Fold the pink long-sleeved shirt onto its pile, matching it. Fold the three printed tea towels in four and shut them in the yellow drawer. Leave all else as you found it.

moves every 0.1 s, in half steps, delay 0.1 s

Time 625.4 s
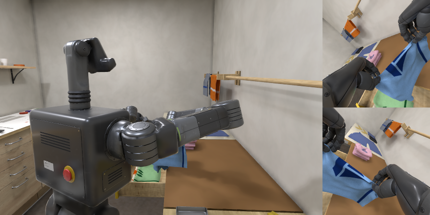C510 R527595510512597523543474586000t517544622i521558625m504558625r487553622l472555610e557535415 L488595533519597517429526435000t517456622i521441625m504443625r488447622l473445609e382562512

hold
hold
hold
hold
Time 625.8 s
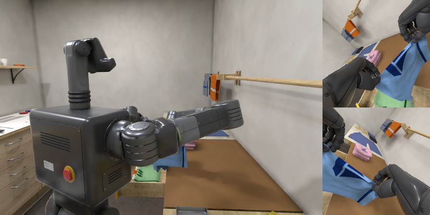C510 R527595510512597523543474586000t517544622i522558625m504558625r487553622l472555610e557535415 L488595533519597517429526435000t517456622i521441625m504443625r488447622l473445609e382562512

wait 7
B500503498
B499509491
B497519481
B495529472
B494538464
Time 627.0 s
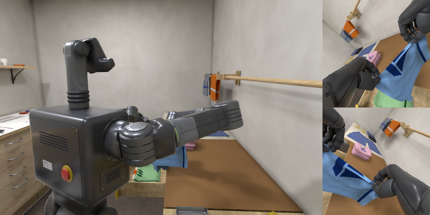C510 R528595509512597523545474585000t517544622i522558625m504558625r487553622l472555610e554535413 L490595533519597517427526436000t517456622i521441625m504443625r488447622l473445609e382562515

B494547456
B494553449
B493558444
R502500499 B493563440
